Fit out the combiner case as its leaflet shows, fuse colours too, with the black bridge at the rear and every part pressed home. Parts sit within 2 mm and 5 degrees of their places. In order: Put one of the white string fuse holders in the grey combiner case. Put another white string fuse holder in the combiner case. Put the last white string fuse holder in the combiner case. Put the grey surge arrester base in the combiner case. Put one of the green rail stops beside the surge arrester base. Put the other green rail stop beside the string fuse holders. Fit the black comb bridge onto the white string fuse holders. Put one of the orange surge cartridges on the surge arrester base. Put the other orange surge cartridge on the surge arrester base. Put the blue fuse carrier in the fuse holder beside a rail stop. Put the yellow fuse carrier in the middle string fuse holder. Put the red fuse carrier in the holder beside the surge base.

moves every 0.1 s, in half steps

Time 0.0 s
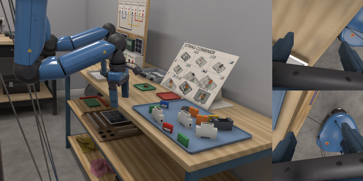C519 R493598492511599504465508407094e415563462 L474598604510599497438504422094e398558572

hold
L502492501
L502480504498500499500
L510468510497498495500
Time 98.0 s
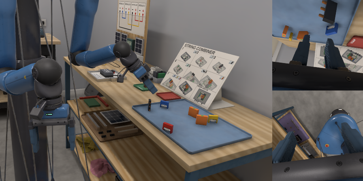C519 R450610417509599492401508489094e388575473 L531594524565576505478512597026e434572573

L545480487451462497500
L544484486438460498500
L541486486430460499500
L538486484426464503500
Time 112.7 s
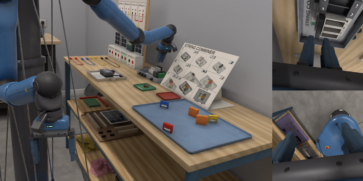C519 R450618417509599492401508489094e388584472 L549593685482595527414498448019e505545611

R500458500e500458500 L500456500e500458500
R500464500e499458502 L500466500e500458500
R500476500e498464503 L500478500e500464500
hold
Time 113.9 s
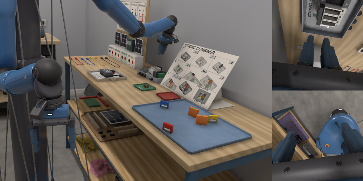C519 R450610417509599492401508489094e388575472 L549580683484595528414501449019e504537610

L512446449514506483500
L519458424516510477500
L525474400513514477500
L527484384507516478500
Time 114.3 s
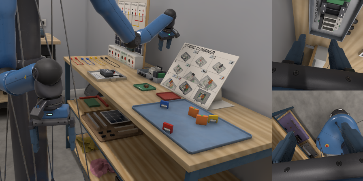C519 R450610417509599492401508489094e388575472 L553570668501592539412519456056e499551598

L528492377502518478500
L527496374499520479500
L527500374495520481500
L527502371492520481500
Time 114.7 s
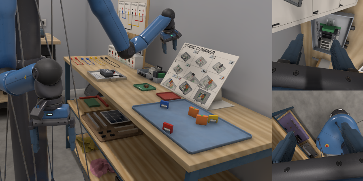C519 R450610417509599492401508489094e388575472 L560569641521590537411534469058e493562583

L528502370488520480500
L528504370484520482500
L527504369481522485500
L527506369481522488500
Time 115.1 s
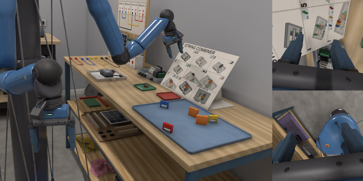C519 R450610417509599492401508489094e388575472 L565569612538589524412543479058e487567573

L525506367479522491500
L524508366477522494500
L524510366474524497500
L521512366474524500500
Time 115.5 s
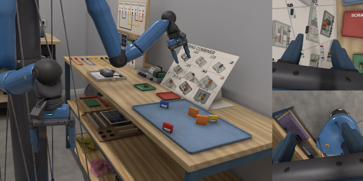C519 R450610417509599492401508489094e388575472 L571571584545589502412545486058e485569566

L520516368475522506500
L520520368477522510500
L518524370479520511500
L516530370480520512500
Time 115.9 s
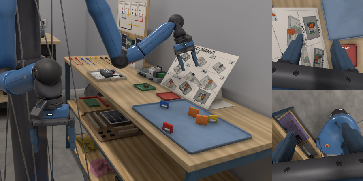C519 R450610417509599492401508489094e388575472 L575575555538591481408538494058e488568560

L516536373483520515500
L513540376488518516500
L512548377489516517500
L513552383489514517500
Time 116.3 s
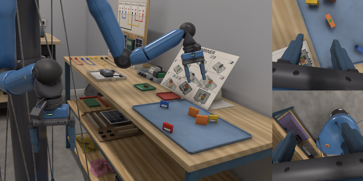C519 R450610417509599492401508489094e388575472 L578584529524592468404526504058e493566553

L509556391494514521500
L508558399499512524500
L505556415501510524500
L501552430501508524500
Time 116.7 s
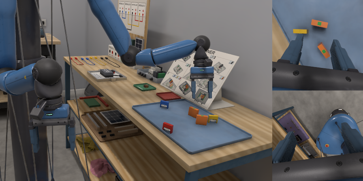C519 R450610417509599492401508489094e388575472 L580596507505594465401510512058e501560545

L499544449502504517500
L500536464500502510500
L500526480499502504500
L500516490
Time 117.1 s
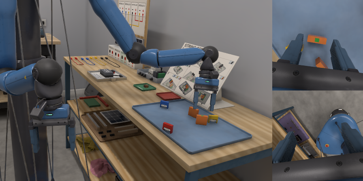C519 R450610417509599492401508489094e388575472 L580604499495594466401500515058e506556541

L498508496500500500500
L498504499
hold
hold
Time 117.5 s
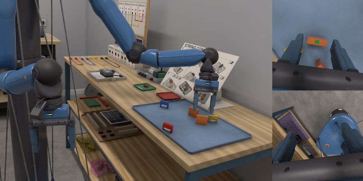C519 R450610417509599492401508489094e388575472 L580605498495594466401500515058e506556541

L500512497
L499524494
L499528492
L501526493
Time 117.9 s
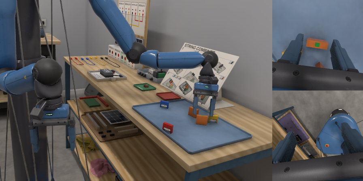C519 R450610417509599492401508489094e388575472 L580610497495594466401500515058e506556540

L498520496
L498512499
hold
L500500500
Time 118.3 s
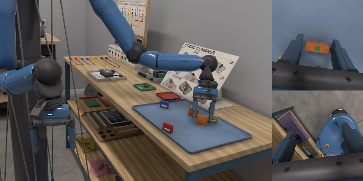C519 R450610417509599492401508489094e388575472 L580613496495594466401500515058e506556540

L500498500500500500475
hold
L500500500
hold
hold
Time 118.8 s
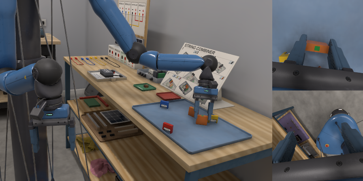C519 R450610417509599492401508489094e388575472 L580613496495594466401500515044e506556540

hold
hold
hold
L499484502
L499468504499500494500
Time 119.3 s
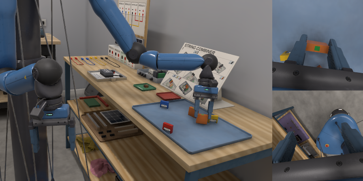C519 R450610417509599492401508489094e388575472 L580610496496594466401501515044e506556540

L498454519497500488500
L494446536494498478500
L488448564492498468500
L480458591493496464500
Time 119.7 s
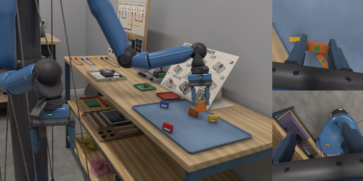C519 R450610417509599493401508489094e388575472 L578600507514591462403521513044e496564546

L472470610499494476500
L469482618503492490500
L471490622505490497500
L472494623506488499500
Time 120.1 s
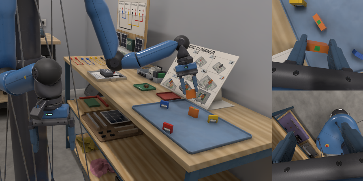C519 R450610417509599492401508489094e388575472 L571596533525590465405529507044e483570555

L471494625504486501500
L471494627506484502500
L473494626506482502500
L473494626504480501500
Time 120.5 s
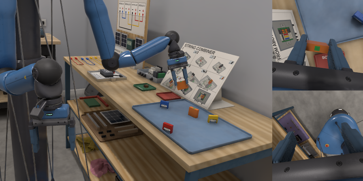C519 R450610417509599493401508489094e388575472 L565594560528591471404528496044e477572561

L473494626504480501500
L473492626506480502500
L470492626505478504500
L470492626503478502500
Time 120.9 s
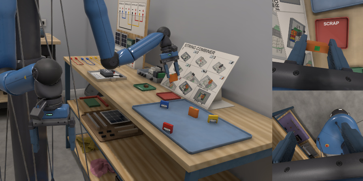C519 R450610417509599493401508489094e388575472 L558592587531592478406528481044e475572567

L470490626503480502500
L470490626504480501500
L470490626503478502500
L470492626503478502500
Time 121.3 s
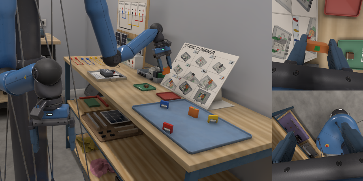C519 R450610417509599493401508489094e388575472 L552590614533593484409527467044e476570576

L473494626503480502500
L479498628503482502500
L487504627502484504500
L496510622497486508500
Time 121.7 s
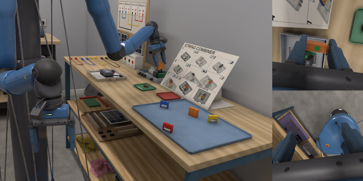C519 R450610417509599493401508489094e388575472 L547591641533594489414525456044e480565589

L504516602487490513500
L509518583478492518500
L514520567478494518500
L514520557480496515500
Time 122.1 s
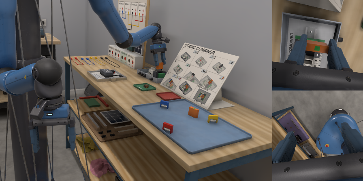C519 R450610417509599492401508489094e388575472 L549595659522595476414506449044e489551607

L512518543487498510500
L512514530493500505500
L508512519498500503500
R498500499 L504510511
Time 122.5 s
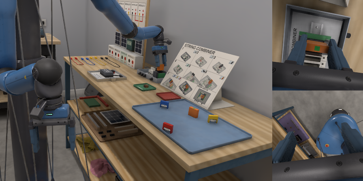C519 R450610417509599492401508489094e388575472 L551599665518594470414500449044e495538617

L502506504
hold
hold
L500504500
L502506501
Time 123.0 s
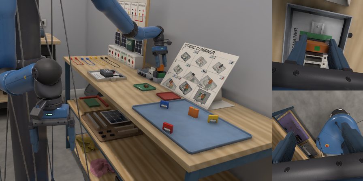C519 R450610417509599492401508489094e388575473 L551600665518594471414500448044e495537617

L502506501
L502506501
L500508500
L498506499
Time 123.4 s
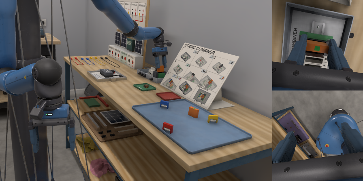C519 R450610417509599492401508489094e388575473 L552601665517594470414500448044e496536618

L500504500
hold
hold
L500510500
